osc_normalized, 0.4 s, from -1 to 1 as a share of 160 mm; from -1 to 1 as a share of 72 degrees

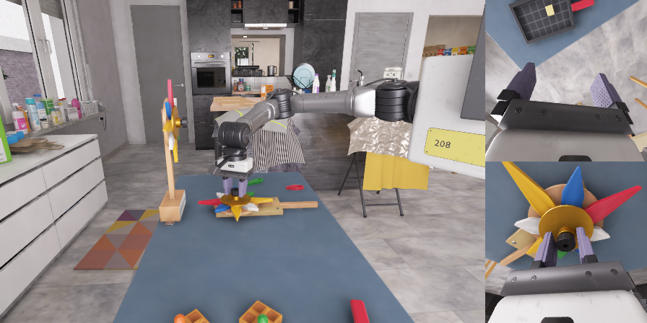R 472 -431 823, 0 0 -100, 60 -80 0, 35. L 488 235 1048, 10 -30 -95, -93 -37 2, 94. Base. Camera 857 248 1159, -49 -82 -30, -85 52 -1

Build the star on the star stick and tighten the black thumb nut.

[0.001, -0.003, 0.000, 0.000, 0.000, 0.000, 0.46, 0.000, 0.000, 0.000, 0.000, 0.000, 0.000, -1.00, 0.000, 0.000, 0.000]
